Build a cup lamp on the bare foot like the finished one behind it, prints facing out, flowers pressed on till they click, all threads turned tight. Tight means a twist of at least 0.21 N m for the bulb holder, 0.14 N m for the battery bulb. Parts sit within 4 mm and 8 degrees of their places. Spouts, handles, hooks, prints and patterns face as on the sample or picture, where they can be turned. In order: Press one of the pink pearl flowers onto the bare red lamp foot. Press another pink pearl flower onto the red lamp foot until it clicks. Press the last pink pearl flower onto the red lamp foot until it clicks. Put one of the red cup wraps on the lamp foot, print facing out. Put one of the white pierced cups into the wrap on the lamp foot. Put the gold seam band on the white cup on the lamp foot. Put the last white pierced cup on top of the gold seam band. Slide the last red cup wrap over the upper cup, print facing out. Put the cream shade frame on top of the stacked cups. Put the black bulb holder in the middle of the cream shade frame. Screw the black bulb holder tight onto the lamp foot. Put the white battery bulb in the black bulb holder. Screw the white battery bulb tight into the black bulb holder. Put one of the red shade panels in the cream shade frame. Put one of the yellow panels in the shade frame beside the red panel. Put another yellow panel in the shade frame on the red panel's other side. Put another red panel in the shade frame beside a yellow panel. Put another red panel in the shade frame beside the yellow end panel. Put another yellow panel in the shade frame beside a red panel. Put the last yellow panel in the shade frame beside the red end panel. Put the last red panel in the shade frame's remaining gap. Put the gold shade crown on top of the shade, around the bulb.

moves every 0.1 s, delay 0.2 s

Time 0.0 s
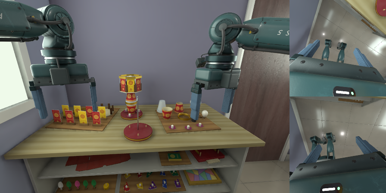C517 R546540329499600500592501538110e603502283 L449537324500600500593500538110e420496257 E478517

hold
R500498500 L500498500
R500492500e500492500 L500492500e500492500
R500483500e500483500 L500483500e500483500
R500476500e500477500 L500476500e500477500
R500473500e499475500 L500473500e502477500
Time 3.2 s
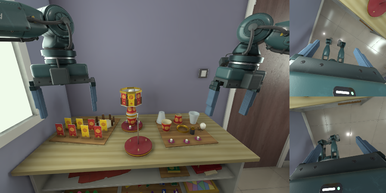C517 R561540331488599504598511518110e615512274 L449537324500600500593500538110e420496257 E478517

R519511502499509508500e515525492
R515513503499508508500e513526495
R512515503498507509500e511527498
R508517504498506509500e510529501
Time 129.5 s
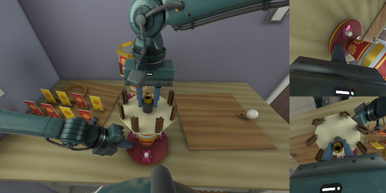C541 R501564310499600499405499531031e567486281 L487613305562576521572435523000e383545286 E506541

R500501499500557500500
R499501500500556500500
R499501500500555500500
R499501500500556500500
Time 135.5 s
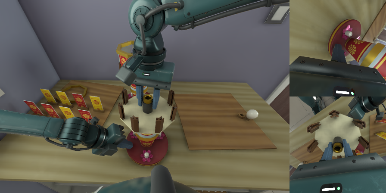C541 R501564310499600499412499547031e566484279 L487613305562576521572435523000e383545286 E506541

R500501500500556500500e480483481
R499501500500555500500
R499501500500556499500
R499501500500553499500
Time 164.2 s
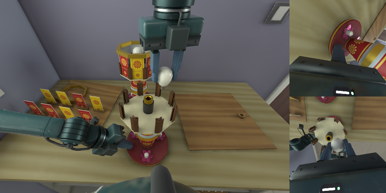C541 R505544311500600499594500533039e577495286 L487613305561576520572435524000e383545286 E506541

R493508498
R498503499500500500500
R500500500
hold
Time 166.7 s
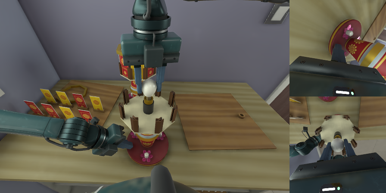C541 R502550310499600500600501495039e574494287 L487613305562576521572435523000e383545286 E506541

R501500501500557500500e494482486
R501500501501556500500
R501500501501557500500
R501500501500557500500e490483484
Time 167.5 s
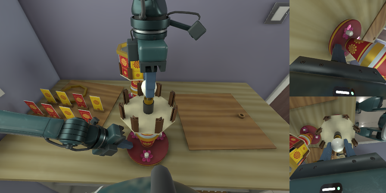C541 R502550310500600499490499401039e566481275 L487613305562576521572435523000e383545286 E506541

R500500500501556500500
R500499501500556500500e488490488
R500499501500556499500e494496495
R500499501500557499500e498498498
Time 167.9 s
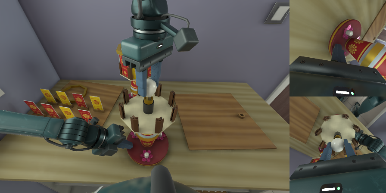C541 R502550310499600499421499439039e561475269 L487613305562576521572435523000e383545286 E506541

R500500501500557500500e501500500
R500500501500556500500e501500501
R500500501500557500500e500500499
R500500501500556500500e500500499
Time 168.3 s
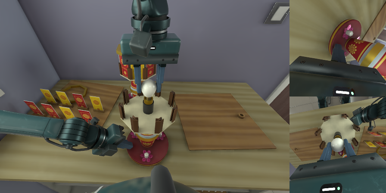C541 R502550311499600499401499515039e561475269 L487613305562576521572435523000e383545286 E506541

R500500501500556500500e499499499
R500500502500556500500e500499499
R500500502500553500500e501501501
R500499502500534500500
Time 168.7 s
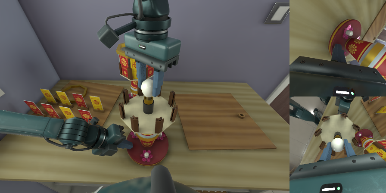C541 R502550310498600499442500582039e561475268 L487613305562576521572435523000e383545286 E506541

R500499502500514500500e502501502
hold
hold
R500499502500500500510
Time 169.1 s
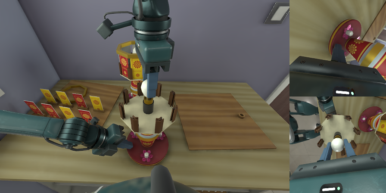C541 R502550311499600499480500598039e562475269 L487613305562576521572435523000e383545286 E506541

R500499502500500500508
hold
hold
R500501500500496500500
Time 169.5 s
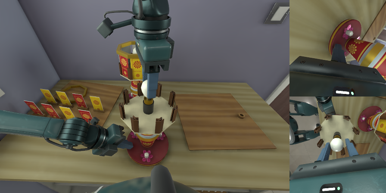C541 R502550311499600500480500598047e561475269 L487613305562576521572435523000e383545286 E506541

R500501499500477500500
R500501499499456500500
R501501500499445500500
R500500501500445500500
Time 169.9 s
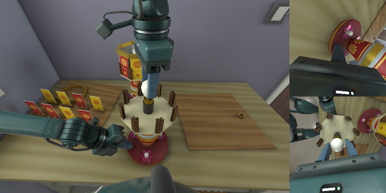C541 R502550311499600499459500591047e564478272 L487613305562576521572435523000e383545286 E506541

R500500500500445500500
R500500500500443500500e510515514
R501501501500444500500
R501500501500444500500
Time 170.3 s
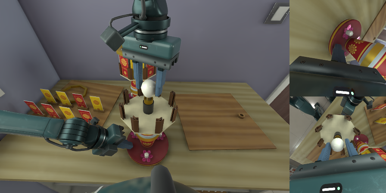C541 R502550310499600498406500534047e569484279 L487613305562576521572435523000e383545286 E506541

R500500501500444500500
R500501500500444500500
R500501500500443500500e504515511
R500500500500444500500
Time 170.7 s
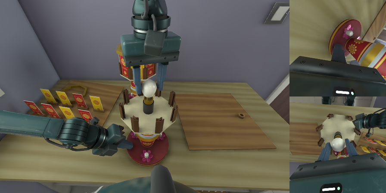C541 R502550310500600499411499455047e572492285 L487613305562576521572435523000e383545286 E506541

R500500501500444500500
R500501501499444500500
R500501500499444500500e501514509
R500500500500444500500
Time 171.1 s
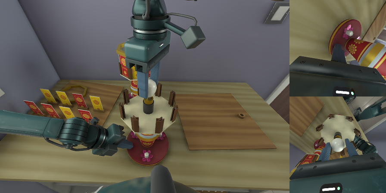C541 R502550310500600500471500404047e574498290 L487613305562576521572435523000e383545286 E506541

R500500500500443500500
R500500501500443500500
R499501501500443500500
R500501501500444500500e500512506
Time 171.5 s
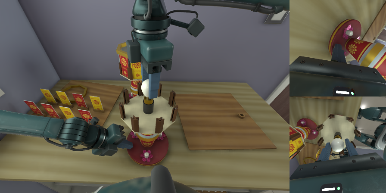C541 R502550310500600500558500419047e575504293 L487613305562576521572435523000e383545286 E506541

R500500501500444500500
R500500500500448500488
R500500500500466500500
R500501500500487500500
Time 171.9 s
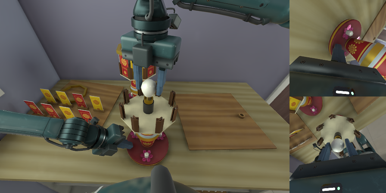C541 R502550311499600500597501476047e575510296 L487613305562576521572435523000e383545286 E506541

hold
hold
R500500501
hold
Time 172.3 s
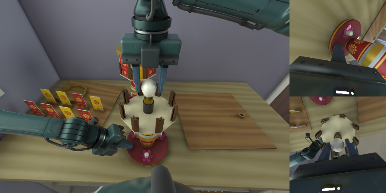C541 R502550310499600500600501496045e575511296 L487613305562576521572435523000e383545286 E506541

hold
R500500501500504500493
R501500501500524500500
R501500501500546500500e500486494
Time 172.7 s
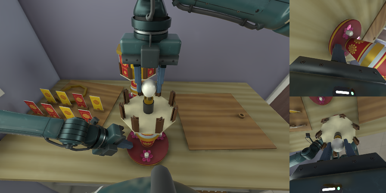C541 R502550310499600500600501495038e575511296 L487613305562576521572435523000e383545286 E506541

R501500501500559500500
R501500501500561500500
R500500501500561500500
R500500501500560500500e498483491
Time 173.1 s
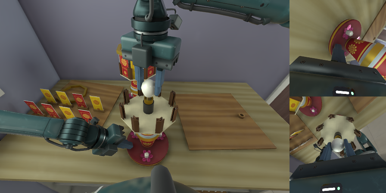C541 R502550310500600500576501436038e575505293 L487613305562576521572435523000e383545286 E506541

R500500501500562500500
R501500501500561500500
R501500501500561500500
R501500501500560500500e496482488
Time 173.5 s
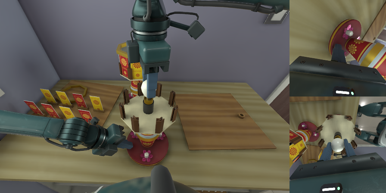C541 R502550310500600499499499400038e574499290 L487613305562576521572435523000e383545286 E506541

R500500501500561500500
R500500501500561500500
R500500501500560500500
R500500501500561500500e493480485
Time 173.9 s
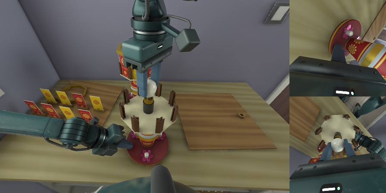C541 R502550310500600499417499445038e572492285 L487613305562576521572435523000e383545286 E506541

R500500501500561500500
R500500501500561500500
R500500501500561500500
R500500501500561500500
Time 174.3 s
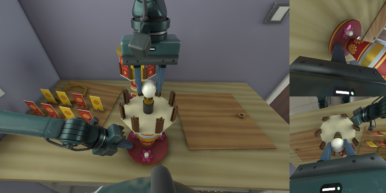C541 R502551310499600498402500518038e569484279 L487613305562576521572435523000e383545286 E506541

R500500501500561500500e485481480
R500500501500561500500
R500500501500561500500
R500500501500556500500
